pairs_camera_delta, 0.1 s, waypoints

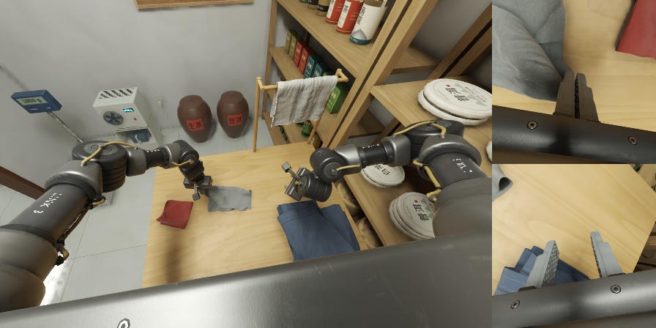R 181 73 735, -9 2 100, 53 -85 7, 42. L -203 131 853, 1 55 83, -100 -6 5, 2. Base. Head -9 54. Camera 1625, 0 -58 -81

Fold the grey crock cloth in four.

R: position x=+1 y=+0 z=+0 | L: position x=+0 y=-11 z=-17 rotation rx=-1.8 ry=-0.7 rz=+0.4 grip=+3 | base forward=+0 left=+0 turn_left=+0.0 | head pan=-0.1 tilt=+0.0
